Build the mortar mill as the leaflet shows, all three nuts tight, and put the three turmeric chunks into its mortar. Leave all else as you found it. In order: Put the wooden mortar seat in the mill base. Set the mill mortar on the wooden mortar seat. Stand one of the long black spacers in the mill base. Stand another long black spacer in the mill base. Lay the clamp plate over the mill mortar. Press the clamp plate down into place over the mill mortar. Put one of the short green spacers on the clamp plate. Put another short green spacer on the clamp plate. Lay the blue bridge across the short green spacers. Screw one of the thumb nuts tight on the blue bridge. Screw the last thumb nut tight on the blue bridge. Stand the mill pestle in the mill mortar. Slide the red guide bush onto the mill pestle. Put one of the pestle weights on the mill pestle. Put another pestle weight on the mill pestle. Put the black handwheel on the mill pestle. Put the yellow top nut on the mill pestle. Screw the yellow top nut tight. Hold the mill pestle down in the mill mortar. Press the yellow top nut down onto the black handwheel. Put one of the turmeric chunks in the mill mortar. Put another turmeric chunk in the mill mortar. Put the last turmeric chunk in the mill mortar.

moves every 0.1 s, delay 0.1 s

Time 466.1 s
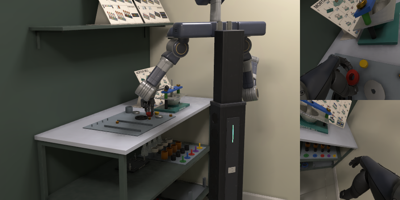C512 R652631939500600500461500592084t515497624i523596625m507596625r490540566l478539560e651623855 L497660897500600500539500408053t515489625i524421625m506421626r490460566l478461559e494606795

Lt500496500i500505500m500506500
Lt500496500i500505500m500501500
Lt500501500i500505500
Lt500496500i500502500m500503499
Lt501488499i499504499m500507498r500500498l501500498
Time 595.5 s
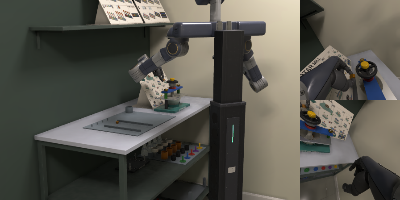C512 R617616951499600500461500592028t515517625i515576626m506544574r490540566l478539560e670612882 L520616958542589517475530408003t515466624i516441625m507455563r490457556l478459551e482588848

L509545502e516518502
L513539502e517515504
L513531503t501491498i501510497e515511506
L511523504t501494499i501507498e512508506
L508517503m500500501r500500501e509506505
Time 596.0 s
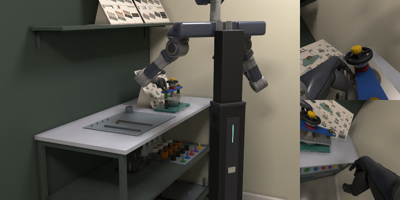C512 R617616951499600500461500592028t515517625i515576626m506544574r490540566l478539560e670612882 L526637960543588518475531408004t515467624i516441625m507455563r490457556l478459551e490596851

L506513501m500501502l501500501e507504504
L503506500
hold
hold
hold
hold
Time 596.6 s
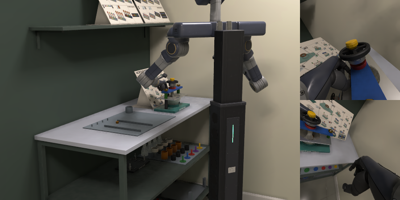C512 R617616951499600500461500592028t515517625i515576626m506544574r490540566l478539560e670612882 L528642962543589518475531408004t515467625i516441625m507456565r490457557l479459552e493598852

L500500499t500496499i500503499
L501500499t500500499i500501500
Lt500502500i500499500
Lt500503500i500497500
Lt500504500i499496499
L499498498t500507500i499492500m500500502r500500502l500501502
